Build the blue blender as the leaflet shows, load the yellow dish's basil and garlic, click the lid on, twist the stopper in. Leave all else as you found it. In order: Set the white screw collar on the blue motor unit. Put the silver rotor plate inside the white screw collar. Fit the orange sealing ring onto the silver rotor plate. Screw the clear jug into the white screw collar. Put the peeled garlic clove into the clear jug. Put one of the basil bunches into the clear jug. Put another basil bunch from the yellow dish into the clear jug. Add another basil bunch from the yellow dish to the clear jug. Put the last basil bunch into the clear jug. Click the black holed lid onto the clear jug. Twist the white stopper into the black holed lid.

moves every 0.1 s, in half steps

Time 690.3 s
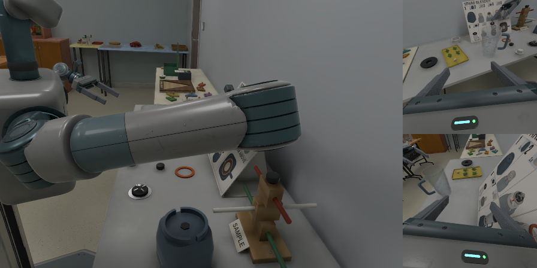C525 R511599481473554579596523517128e526537346 L395603561590541486486496401128e301633518

R500498497 L500498497
R500496497 L500496497
R500488497e502492501 L500488497e502490501
R498478499e502482501 L500478497e502480501
R498466499e502470501 L500464497e500466500
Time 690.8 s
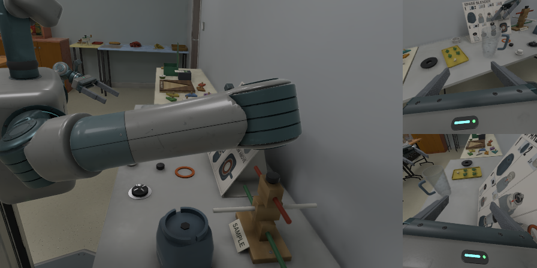C525 R511598481473554579596523517128e526535346 L395602561590541486486496401128e301632518

R498456496e502458501 L500454497e500456500
R498444496e500448500 L498444499e499446502
R500434497e498440499 L498434499e501440506
R500430497e499438502 L497430497e499438507
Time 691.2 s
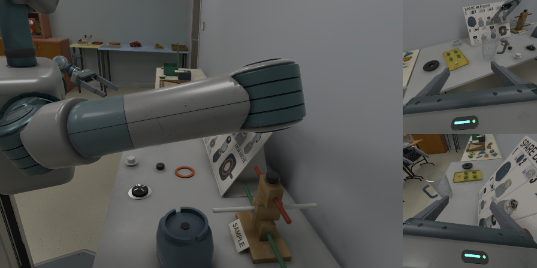C525 R511590481473554579596523517128e526527346 L395594561590541486486496401128e301624519

R498434499e499442502 L498434496e501440506
R498440499e500446500 L500438497e500442503
R500442497e502446501 L500440497e500444503
R500442497e500446500 L500440497e500442503
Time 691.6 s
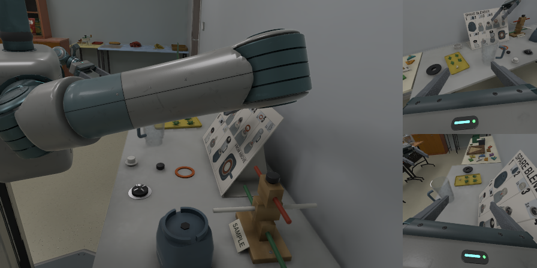C525 R511580481473555579596523517128e526518346 L395584561590541486486496401128e301614519

R500444497e500446500 L500442497e500444500
R500442497e502446501 L500442497e500444500
R500444497e502446501 L498444499e501444498
R498442496e502446501 L498442499e500444500
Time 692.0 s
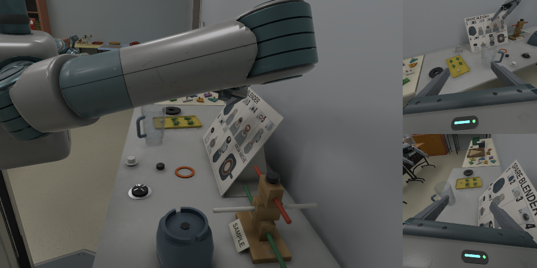C525 R511571481473554579596523517128e526509346 L395575561590541486486496401128e300605519

R498440496e500444500 L500440497e502444501
R497442497e502446501 L500442497e502444501
R498440499e502444501 L498440496e502442501
R500442497e502446501 L498442496e500442500
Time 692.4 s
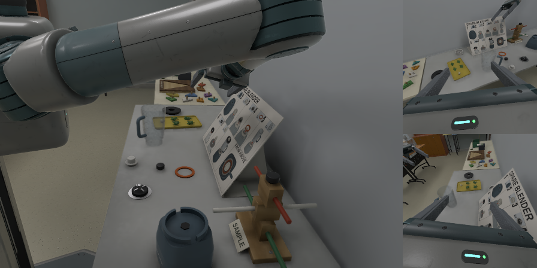C525 R511562481473555579596523517128e526500346 L395566561590541486486496401128e301596519

R500440497e502444501 L500440497e500442500
R500440497e502444501 L500438497e500440503
R500440497e502444501 L500440497e502442501
R500440497e502444501 L500438497e500440503
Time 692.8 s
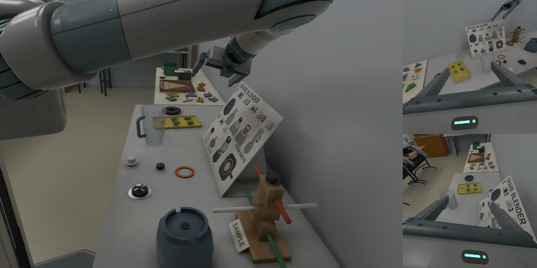C525 R511552481473555579596523517128e526490346 L395556561590541486486496401128e301587519

R498442496e502444501 L500440497e500442500
R498440496e502444501 L500440497e500442500
R498440496e502444501 L498440496e500442500
R500444497e502446501 L498444496e501444498
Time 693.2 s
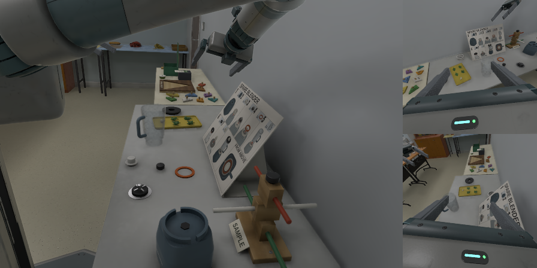C525 R511543481473555579596523517128e526481346 L395547561590541486486496401128e301577519

R498452499e502450504 L497452497e501448496
R498464499e502462504 L498464499e501460496
R500476497e503476503 L500476497e501474498
L500486497
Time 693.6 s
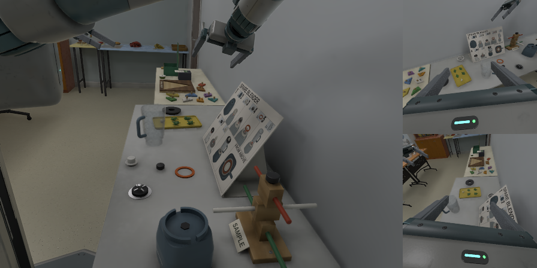C525 R511536481473555579596523517128e526474346 L395541561590541486486496401128e301570518

hold
R498496496
hold
hold
B499501498
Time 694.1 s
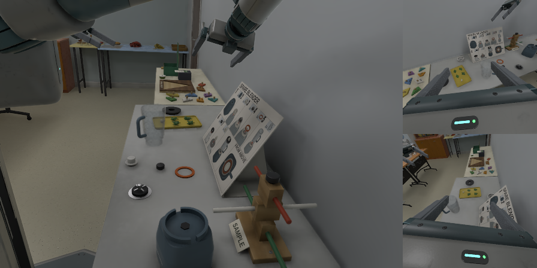C525 R511536481473555579596523517128e526473346 L395540561590541486486496401128e301570518

B496503489
B492506476
B488510463
B484514451
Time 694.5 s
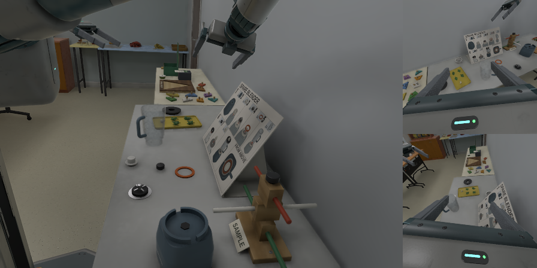C525 R512536473478555581597523511128e518473338 L402540560589541480480496402128e304570524

B480517441
B477519433
B476520427
B475522424
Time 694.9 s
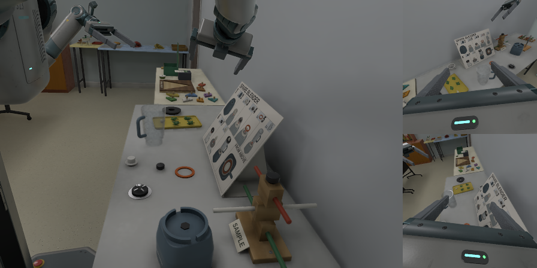C525 R511536450494554584597523492128e491473316 L419540557583541463461496408128e317570540

B475522423
B476522424
B477520428
B479518435
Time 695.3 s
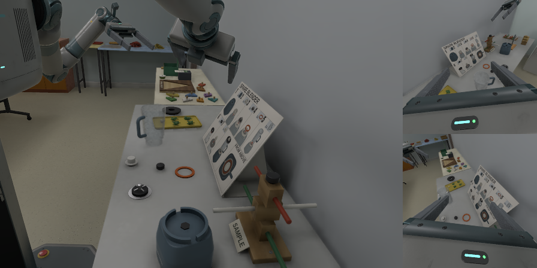C525 R504536424513554583593523470128e455473297 L438540549573541446442496419128e335570555

B482515444
B485513455
B489509467
B494505480
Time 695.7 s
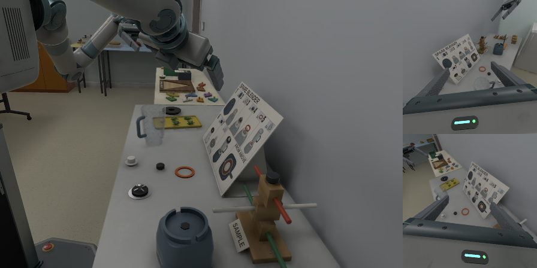C525 R497536409524554580588523458128e431473290 L449540541565541436431496428128e348570562

hold
hold
hold
hold
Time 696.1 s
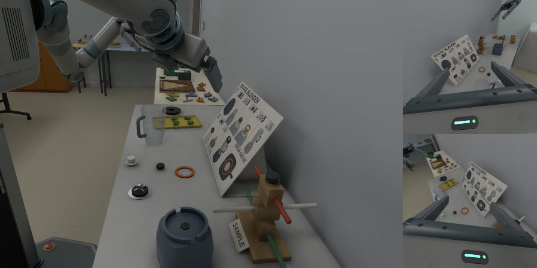C525 R497536407525554580587523457128e429473289 L451540540564541435430496429128e349570562

hold
hold
hold
hold
